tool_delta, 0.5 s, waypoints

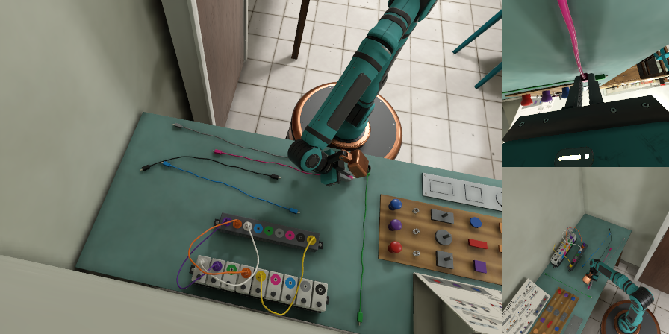R 354 977 419, 77 63 -5, 6 0 100, 12. Camera 1002, 2 91 42, 100 -2 0

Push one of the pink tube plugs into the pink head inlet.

R489432405479560468488
